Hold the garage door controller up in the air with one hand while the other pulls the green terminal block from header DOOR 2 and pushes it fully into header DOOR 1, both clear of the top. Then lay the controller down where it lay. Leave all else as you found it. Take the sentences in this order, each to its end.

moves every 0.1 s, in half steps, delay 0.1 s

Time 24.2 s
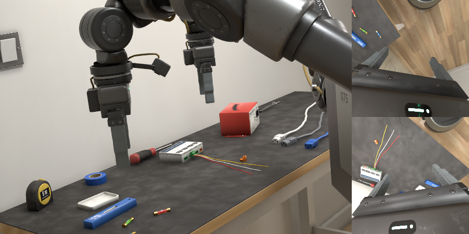C512 R509570601500600500506500400110e570497615 L467570488500600500506500400110e515506447

hold
R498506512499496502500e504500500
R494516531498490504500e508500502
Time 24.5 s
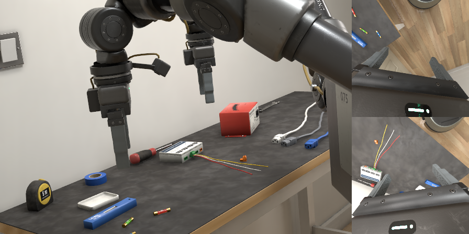C512 R509570601500600500507500400110e570497615 L467570488500600500506500400110e515506447

R489530558497480505500e512498499
R484540580496472507500e507508508
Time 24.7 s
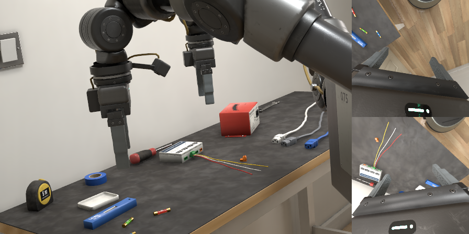C512 R508572605499600499511499401110e571497615 L467570488500600500506500400110e515506447

R481546594495468509500e500526521
R479550602495466509497
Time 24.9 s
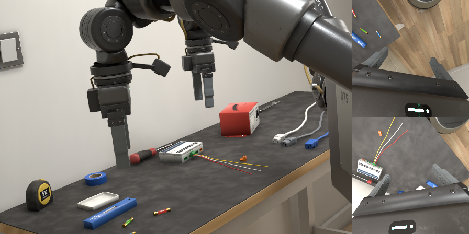C512 R507576613497600497521498402110e572497616 L467570488500600500506500400110e515506447

R479554605497466510500
R479554605497466510500
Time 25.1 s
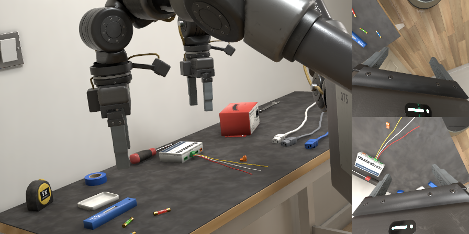C512 R505581623494600494532496405107e571501619 L467570488500600500506500400110e515506447

R478554604497464510500 L501500498
R478554604497464510500
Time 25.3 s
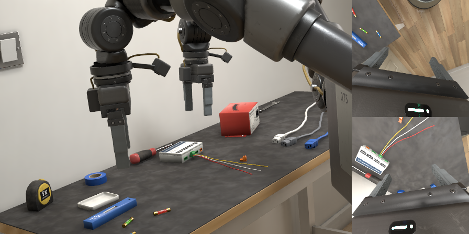C512 R503587633492599492543496410107e570505622 L467570488500600500506500400110e515506447

R478554604497464510500
R479554605494466511500
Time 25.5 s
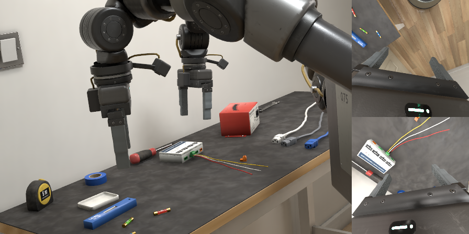C512 R500592643490599490554496416107e566509624 L467570488500600500506500400110e515506447

R479552605494466511500
R480554603497466510497
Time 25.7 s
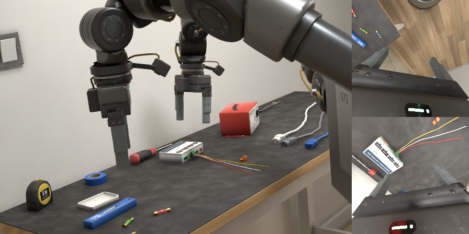C512 R498597653488598486563496422107e561513626 L467570488500600500506500400110e515506447

R480552600497466510500
R480550596497468510500
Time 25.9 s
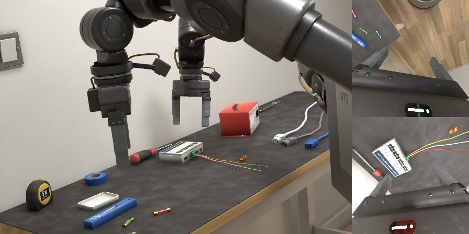C512 R497602663487598483572497430104e554518627 L467570488500600500506500400110e515506447

R483542582497472510500
R488532560499480506500
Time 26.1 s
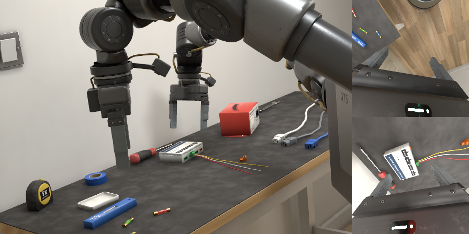C512 R495607672487597480579498439104e545525628 L467570488500600500506500400110e515506447

R493518535500488504500
R497506514
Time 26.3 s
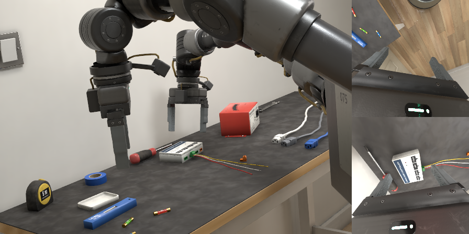C512 R494610678486597478583499444104e540532628 L467570488500600500506500400110e515506447

hold
hold
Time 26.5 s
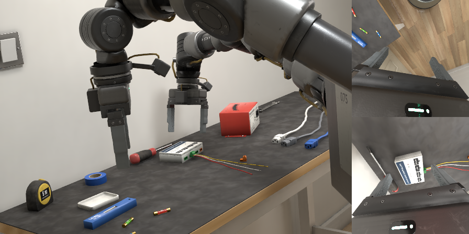C512 R494610679486597478583500445104e538535629 L467570488500600500506500400110e515506447

R500500500
R500504500
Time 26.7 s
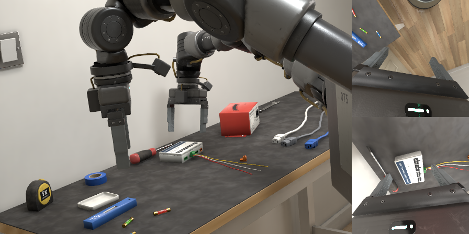C512 R494610678486597479583500445104e538534629 L467570488500600500506500400110e515506447

R498522495
R497540489500500500497
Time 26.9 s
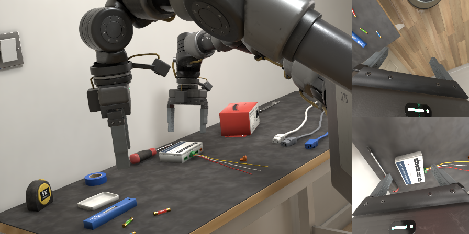C512 R494611679486597479583500445104e538535629 L467570488500600500506500400110e515506447

R493554487
R493558487
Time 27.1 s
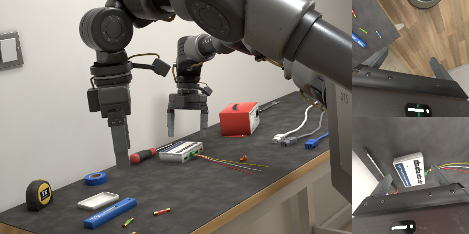C512 R493615677486597478583500445103e539536629 L467570488500600500506500400110e515506447

R492552489500500500497
R494540490
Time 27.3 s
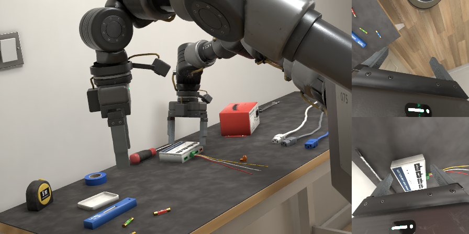C512 R492621676486597478583500445098e539538630 L467570488500600500506500400110e515506447

R496520495
hold
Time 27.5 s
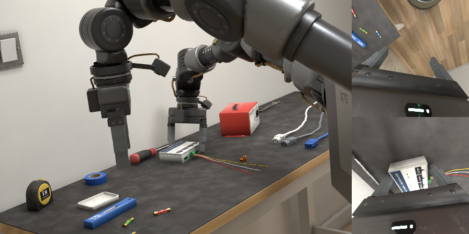C512 R492625675486597478583500445098e539540630 L467570488500600500506500400110e515506447

hold
R501500498499500502460
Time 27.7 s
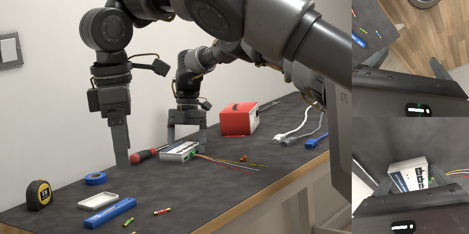C512 R492625675486597478583500445098e539541630 L467570488500600500506500400110e515506447

R501500498500500500460
R500500500500500500460
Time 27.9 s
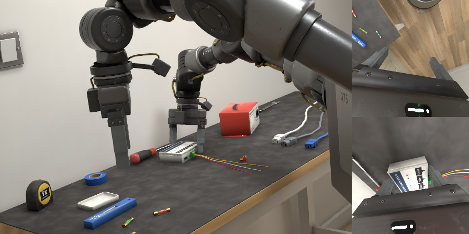C512 R492625675485596478583500445081e539541631 L467570488500600500506500400110e515506447

R500498500500500500490
R500500500500500500490
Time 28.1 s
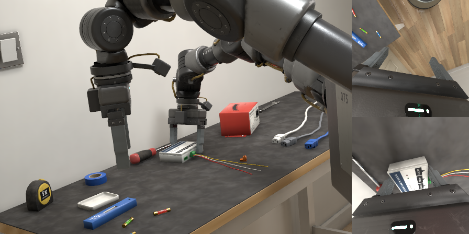C512 R492625675486597478583500445081e539541631 L467570488500600500506500400110e515506447

R500500500500500500490
hold
hold
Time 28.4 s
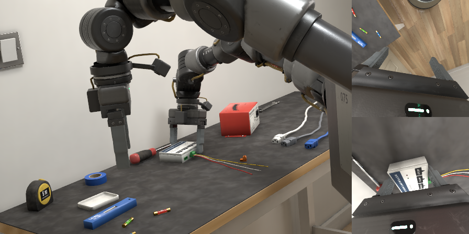C512 R492625675486597478583500445081e539541631 L467570488500600500506500400110e515506447

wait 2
R506478494
R508454489
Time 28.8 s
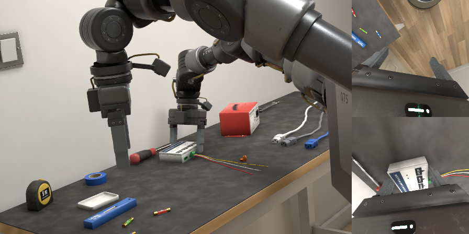C512 R492625675486597478583500445081e539541631 L467570488500600500506500400110e515506447

R512420482
R517398477
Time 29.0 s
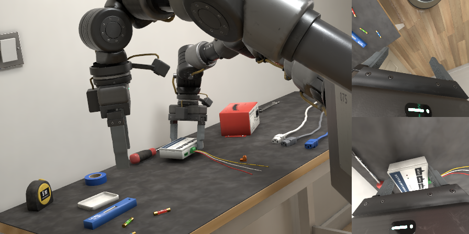C512 R493620674485597478583500445081e540537630 L467570488500600500506500400110e515506447

R521384475
R521382473
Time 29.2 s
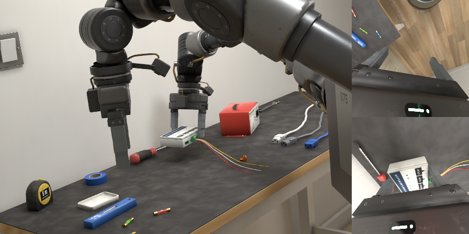C512 R494610672485597479583501445081e543531629 L467570488500600500506500400110e515506447

R518384471
R516386466 L500498500500500500496
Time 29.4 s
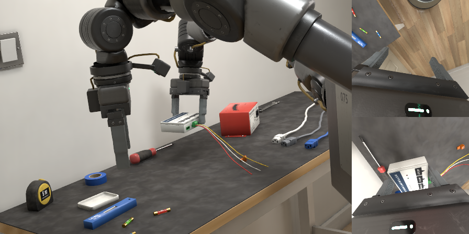C512 R496599670485597479583501445081e546523627 L467570488500600500506500400110e515506447

R511388454500502500500 L501496507502506505500
R506394442500504500500 L503494515504512509492
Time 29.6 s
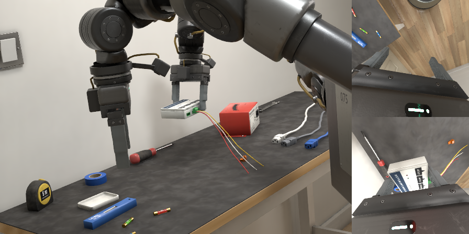C512 R498588667485597479583501445081e548515624 L467570488500600500506500400106e515506447

R498406424500506500500 L504490527508518515500e506476464
R490420410498508499500 L504486534512522520492e509470459
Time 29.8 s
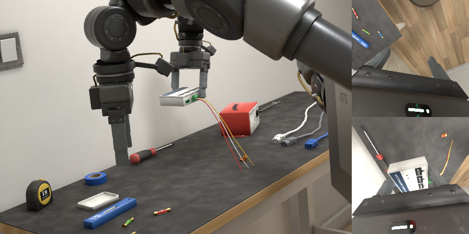C512 R498578661485597479582501443081e551508620 L467569490496600502501502400100e515505446

R478440397498510499500 L507482542513526523500e509472459
R473458394498510499500 L506482547513530526493
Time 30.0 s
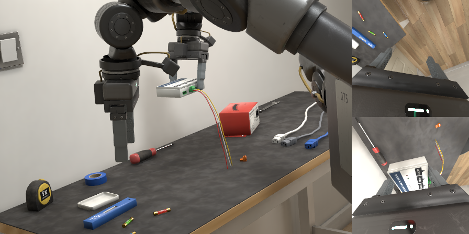C512 R497571652484597480580501441081e555502617 L468568494490599506493505400092e516502442

R467474389498510499500 L506482549513530526500
R464486387498512499500 L506482549513530526492
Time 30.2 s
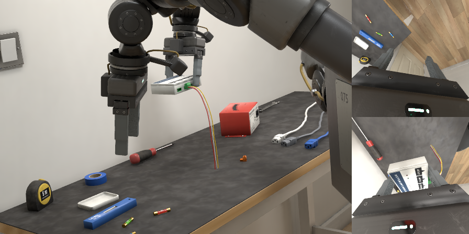C512 R494568642484597480578500438081e559499615 L468566498482598511482508402085e517500439

R460492385499512502500e520496502 L506482547513528523500
R461496388499512502500e509498500 L507482545513528523493
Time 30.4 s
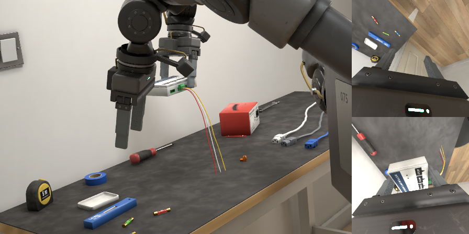C512 R490567631483597481575500434081e562498615 L469564503475595517472510404077e517499436

R460496385499512502500 L508480548512530525500
R462496386497512501500 L507480545513530526492
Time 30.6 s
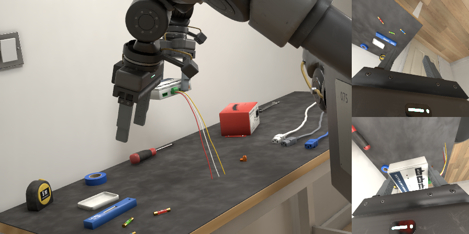C512 R486567620482597482573501431081e563497615 L469563507470592524463512408070e517498434

R461496388497512501500 L509480546513528526500
R460498385497512501500 L507482545513528523493
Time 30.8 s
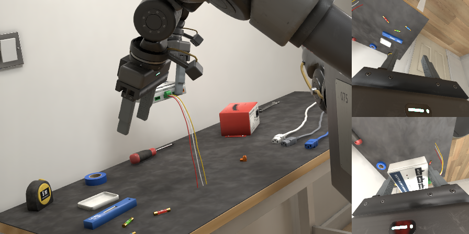C512 R483566609481597483570501428081e562497614 L470561512465589531452512413062e517498433

R460498385497512501500 L509480546513530523500e501496489
R460498385497512501500 L508480548512530525493
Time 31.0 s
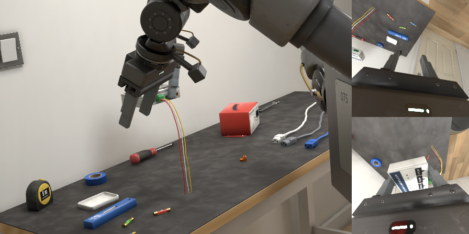C512 R479566598480597483567501425081e559496613 L471559517462584538444511418055e516498431

R461496388499512502500 L509480546513528526500
R461496388499512502500e446488466 L511480547513528526492
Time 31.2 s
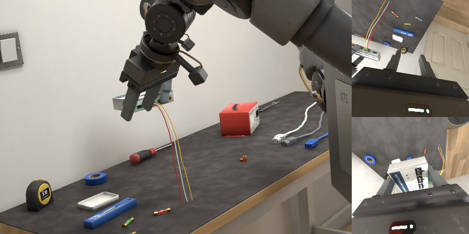C512 R475566587480597484563501423081e555495610 L472557521459579545435509425048e517497430

R462498390499512502500e438500471 L511482547513530523500
R464498399497512501500e435508474 L506486551513530523492
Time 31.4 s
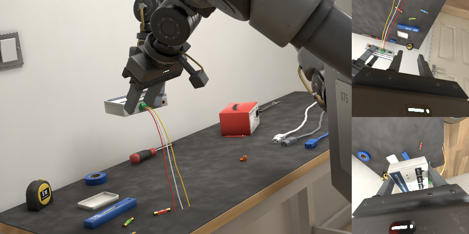C512 R471566577478597486560501420081e550493607 L473555526457574552427506431040e516498429

R470500420497508501500e447508476 L495502559510524519500
R479498446497506501500e461506483 L486518563508518515500
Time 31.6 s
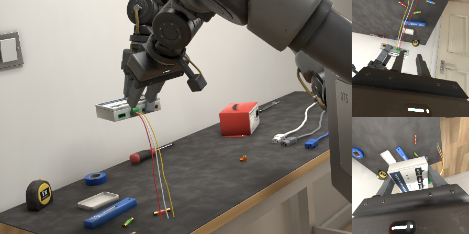C512 R468566567478597486557501418081e544494604 L473554531457568559421503439032e515499429

R490500472 L482528554504510509500
L484526537
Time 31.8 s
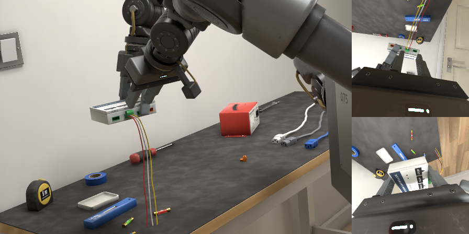C512 R466566562478596486555501417081e540494602 L472556537458565563417501444032e513502432

L489518517
R501496498 L497506505502500501497
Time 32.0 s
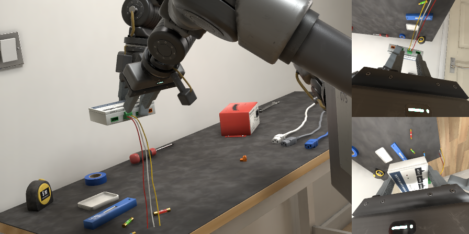C512 R466566562477596486555501417081e539495602 L470559540458565563417500444032e512505435

L501500498502500501497
hold
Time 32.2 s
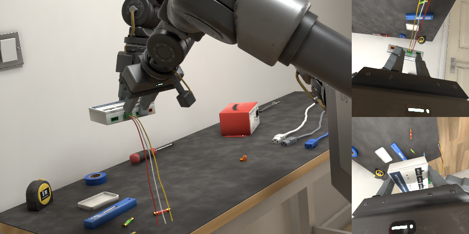C512 R466566562477596486555501417081e539495602 L470559541457564564417500444029e511505436

hold
hold
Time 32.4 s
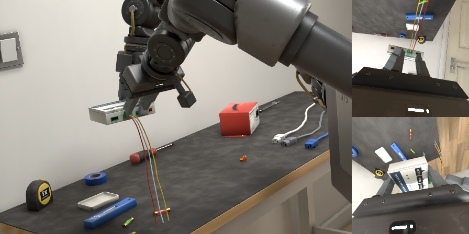C512 R466566562477596486555501417081e539495602 L470559540457564564417500444029e511505436

hold
hold
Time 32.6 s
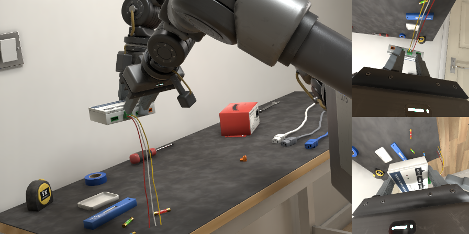C512 R466566562477596486555501417081e539495602 L470559541457564564417500444029e511505436

hold
hold
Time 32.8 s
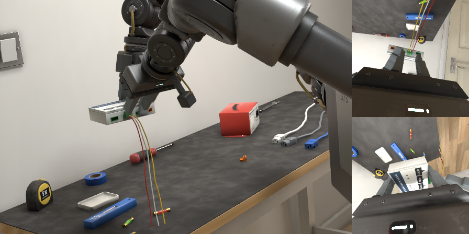C512 R466566562477596486555501417081e539495602 L470559541457564564417500444029e511505436

hold
hold
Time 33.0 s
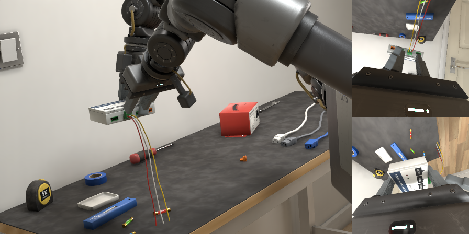C512 R466566562477596486555501417081e539495602 L470559541457564564417500444029e511505436

hold
hold
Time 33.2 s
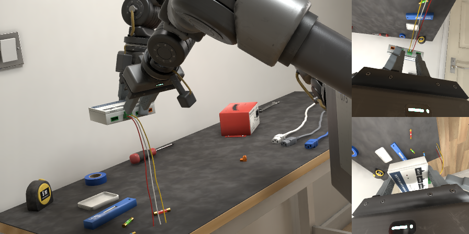C512 R466566562477596486555501417081e539495602 L470559541457564564417500444029e511505436

hold
hold
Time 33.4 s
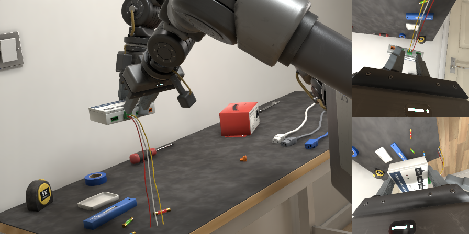C512 R466566562477596486555501417081e539495602 L470559541457564564417500444029e511505436

hold
hold
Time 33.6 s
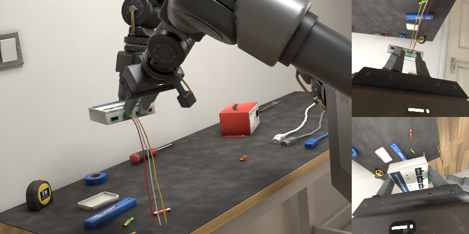C512 R466566562477596486555501417081e539495602 L470559541457564564417500444029e511505436

hold
hold
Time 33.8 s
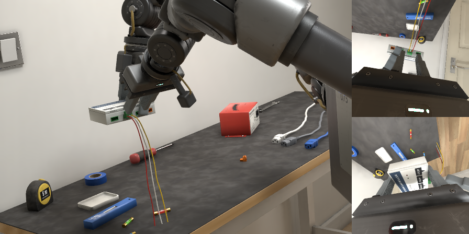C512 R466566562477596486555501417081e539495602 L470559541457564564417500444029e511505436

hold
hold
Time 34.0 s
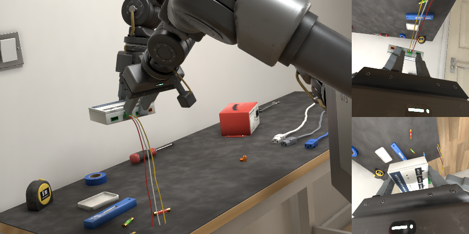C512 R466566562477596486555501417081e539495602 L470559541457564564417500444029e511505436

hold
hold
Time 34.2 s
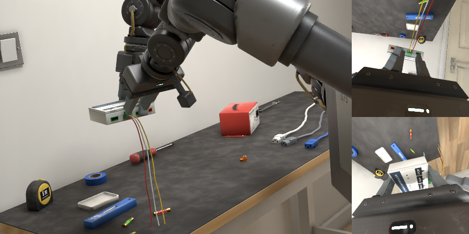C512 R466566562477596486555501417081e539495602 L470559541457564564417500444029e511505436

hold
hold
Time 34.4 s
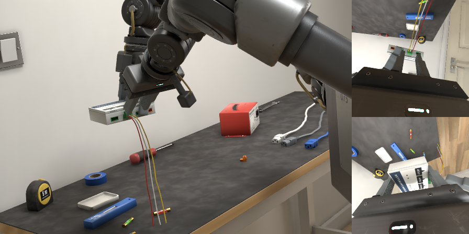C512 R466566562477596486555501417081e539495602 L470559541457564564417500444029e511505436

L493510510499500502496
L485520519499500502494
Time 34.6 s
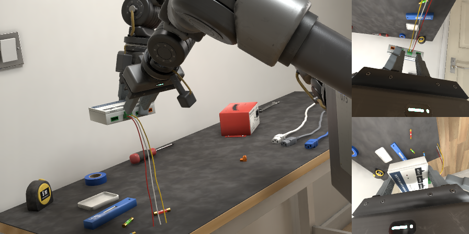C512 R466566562477596486555501417081e539495602 L470559541457564564417500444029e511505436

L481526526
L482524524
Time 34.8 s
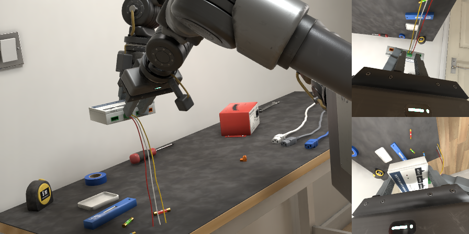C512 R466566562477596486555501417081e539495602 L468562543457564563417499444023e511507438

L487520520
L491516513
